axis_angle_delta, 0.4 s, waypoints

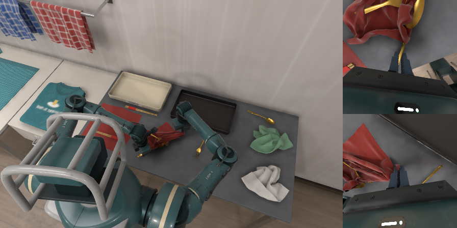R 521 -119 48, 0 0 -100, 64 -77 0, 4. L 345 36 33, 1 -1 -100, -66 -75 0, 8. Base. Camera -62 -287 1122, 52 21 -83, 34 -94 -3

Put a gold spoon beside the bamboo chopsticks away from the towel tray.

right position: 0.4 -0.5 0.1; gripper: 0.0
left position: -0.5 0.5 -0.1; rotation: 0.63 0.71 0.32 0.8; gripper: 0.4
base: 0.0 0.0 0.0
